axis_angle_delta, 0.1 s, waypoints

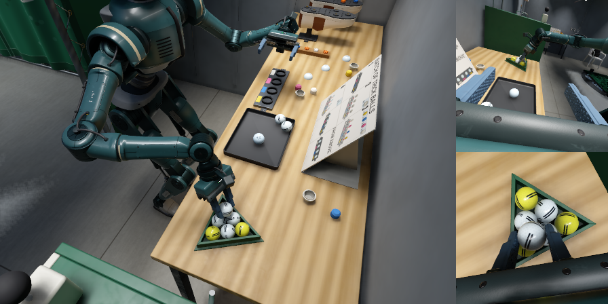R 519 -450 71, 38 -19 -90, -28 -96 8, 41. L 480 130 249, 0 -100 -7, -100 -1 3, 110. Base. Camera 690 -840 794, -25 61 -75, 92 38 0

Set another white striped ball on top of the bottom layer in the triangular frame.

right position: 0.0 0.0 -0.7; rotation: 0.19 -0.95 -0.23 0.1; gripper: 3.7
base: 0.0 -0.1 0.0
